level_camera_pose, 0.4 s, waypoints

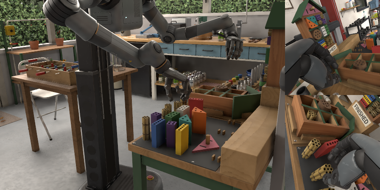R 130 337 1044, 1 100 1, 99 -1 14, 32, tips 17 22 124, 26 71 125, 6 71 125, -13 40 66. L 438 230 1366, -27 85 -46, -19 42 89, 10, tips 17 -34 123, 25 -60 124, 6 -60 125, -14 -60 121. Base. Camera 441, -1 29 96, 100 3 0
R533584511501600501599499514032t500500500i500500500m500500500r500500500 L609557592473585454481542589010t500500500i500500500m500500500r500500500 B500500500

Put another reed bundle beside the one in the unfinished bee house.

R533589511501600501599499513033i500501500m500499500 L609557591473585454481542589010i500500501m500499500
